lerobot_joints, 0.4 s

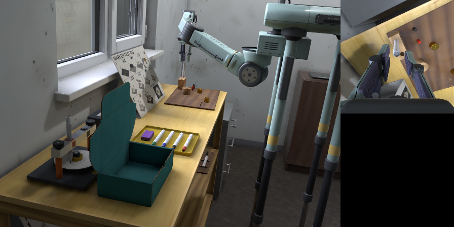R joints 14 112 91 65 -111 -98 32, 632 -462 184, 0 -1 -100, -93 38 0, 28. Torso joints 615. Base. Camera 222 1554 521, 22 -92 -32, -96 -25 7
{"j1.pos": 14.3, "j2.pos": 112.0, "j3.pos": 91.3, "j4.pos": 64.9, "j5.pos": -110.8, "j6.pos": -97.7, "j7.pos": 31.8, "grip.pos": 24, "t1.pos": 614.8, "forward.pos": 0.0, "left.pos": 0.0, "turn_left.pos": 0.0}

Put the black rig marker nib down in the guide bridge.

{"j1.pos": 13.4, "j2.pos": 109.2, "j3.pos": 92.0, "j4.pos": 67.5, "j5.pos": -108.6, "j6.pos": -95.6, "j7.pos": 30.8, "grip.pos": 24, "t1.pos": 614.9, "forward.pos": 0.0, "left.pos": -0.2, "turn_left.pos": 0.0}
